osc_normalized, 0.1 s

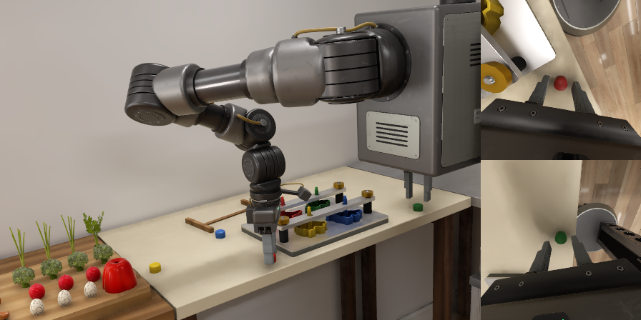R 324 -231 883, 0 0 -100, -97 -23 0, 40. L 334 251 858, 0 -1 -100, -74 67 0, 44. Base. Camera -558 850 1347, 83 -50 -24, -53 -84 -8

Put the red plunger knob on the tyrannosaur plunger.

[0.000, 0.000, 0.000, 0.000, 0.000, 0.000, 0.28, 0.000, 0.000, 0.000, 0.000, 0.000, 0.000, 0.63, 0.000, 0.000, 0.000]
